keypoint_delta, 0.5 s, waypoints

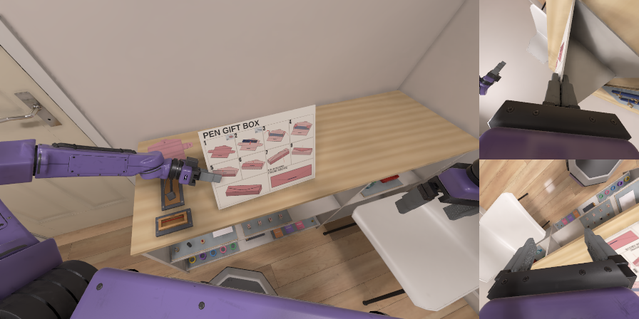R 424 379 154, 0 100 0, -99 0 14, 94. L -78 512 322, 90 43 6, -29 50 81, 7. Base. Head 8 52. Camera 1412, 0 79 62, 100 0 0

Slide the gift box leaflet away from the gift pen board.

R500500500 L528497513503497493499504504 B500500500
